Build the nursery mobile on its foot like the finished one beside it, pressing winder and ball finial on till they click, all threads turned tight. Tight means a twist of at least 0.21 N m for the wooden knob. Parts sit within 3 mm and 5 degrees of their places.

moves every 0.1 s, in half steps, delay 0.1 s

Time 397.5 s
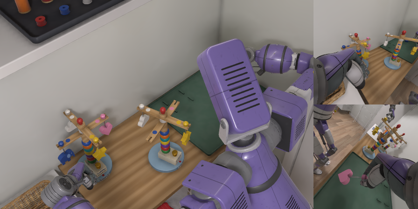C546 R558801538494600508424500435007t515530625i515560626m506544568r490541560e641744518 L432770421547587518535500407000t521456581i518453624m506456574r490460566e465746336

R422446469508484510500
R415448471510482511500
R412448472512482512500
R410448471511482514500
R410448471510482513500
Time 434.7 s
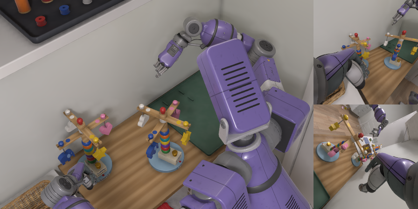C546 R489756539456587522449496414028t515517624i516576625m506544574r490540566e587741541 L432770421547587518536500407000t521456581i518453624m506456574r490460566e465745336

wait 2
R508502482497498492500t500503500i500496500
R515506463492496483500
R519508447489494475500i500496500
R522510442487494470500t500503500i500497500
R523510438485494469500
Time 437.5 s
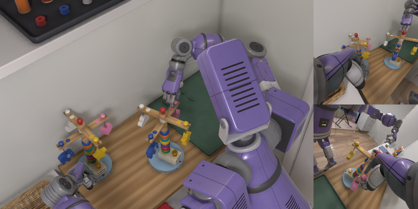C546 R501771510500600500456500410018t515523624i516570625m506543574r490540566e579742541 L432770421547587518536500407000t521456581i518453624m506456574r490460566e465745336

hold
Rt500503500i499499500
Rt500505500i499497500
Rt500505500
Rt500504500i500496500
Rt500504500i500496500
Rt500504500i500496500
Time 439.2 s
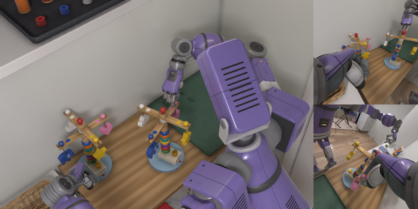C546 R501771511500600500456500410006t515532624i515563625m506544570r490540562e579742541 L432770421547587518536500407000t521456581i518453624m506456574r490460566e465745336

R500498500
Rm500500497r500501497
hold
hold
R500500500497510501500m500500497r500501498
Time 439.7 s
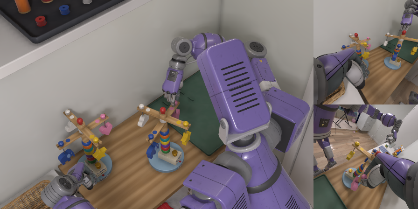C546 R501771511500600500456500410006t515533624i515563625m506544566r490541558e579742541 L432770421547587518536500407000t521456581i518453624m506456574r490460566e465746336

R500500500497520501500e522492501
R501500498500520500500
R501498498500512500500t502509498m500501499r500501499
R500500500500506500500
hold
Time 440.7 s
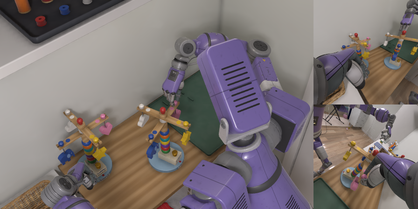C546 R501771511500600500445500417006t516533624i515563626m506545563r490543555e583741541 L432770421547587518536500407000t521456581i518453624m506456574r490460566e465745336

Rt500498500i500502500
Rt500498500i500502500
Rt500497500i500503500
Rt500491500i500507500m500499504r500499504
Rt500488500i500511500m500500506r500497506
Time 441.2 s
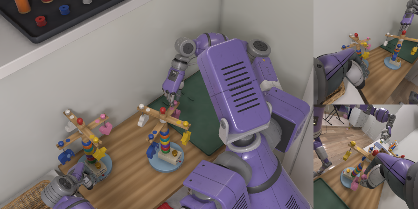C546 R501771511500600500445500417012t515529625i515567626m506545563r490543556e583741541 L432770421547587518536500407000t521456581i518453624m506456574r490460566e465745336

Ri500508500m500500506r500497507
Rm500500506r500499506
Rm500499505r500500504
Rm500499504
Rm500500502r500500501
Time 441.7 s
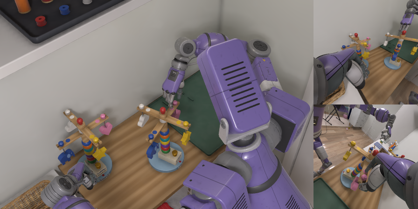C546 R501771511500600500445500416027t515518625i515576626m506543573r490540565e583741541 L432770421547587518536500407000t521456581i518453624m506456574r490460566e465745336

Rr500500501
R500486500
R504462502
R521450516
R553458537
R575472553
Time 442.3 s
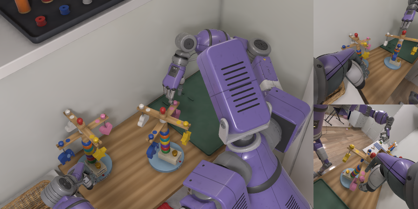C546 R503765512500600500445500416027t515518625i515576626m506544574r490540566e583739541 L432770421547587518536500407000t521456581i518453624m506456574r490460566e465745336

R575484553
R563492546
R551494538
R536496527
R523498517e524494495
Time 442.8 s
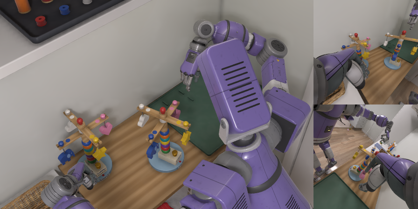C546 R520760524499600500445499417027t515518625i515576626m506544574r490540566e598740540 L432770421547587518536500407000t521456581i518453624m506456574r490460566e465745336

R511498509e510494498
R505498504
hold
hold
hold
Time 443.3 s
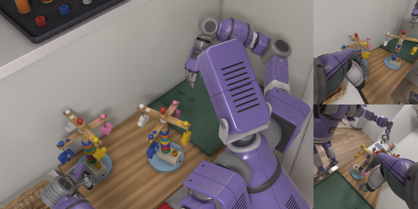C546 R524760526499600500445499417027t515518625i515576626m506544574r490540566e601739539 L432770421547587518536500407000t521456581i518453624m506456574r490460566e465745336

hold
hold
hold
hold
hold
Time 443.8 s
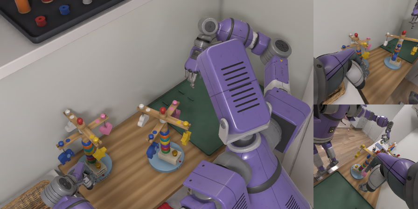C546 R524760526500600500445500416027t515518625i515576626m506544574r490540566e601739539 L432770421547587518536500407000t521456581i518453624m506456574r490460566e465745336

done
